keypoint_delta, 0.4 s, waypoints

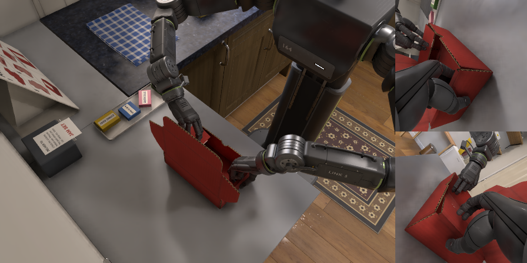R -6 775 527, 2 92 -39, 68 -30 -67, 45, tips 13 11 104, 20 69 106, 5 68 105, -8 34 55, -18 32 50. L 136 810 391, -21 90 -39, 72 -12 -68, 5, tips 12 -31 103, 19 -49 104, 4 -48 103, -9 -37 47, -19 -35 43. Base. Camera 841, 2 82 57, 100 -2 0

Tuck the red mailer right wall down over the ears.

R533518498448478491416511522t500510500i499495499m500494499r500500497l501500498 L500502498497502504504501497t502486495i499505498m501504498r501501501l501500501 B500500500
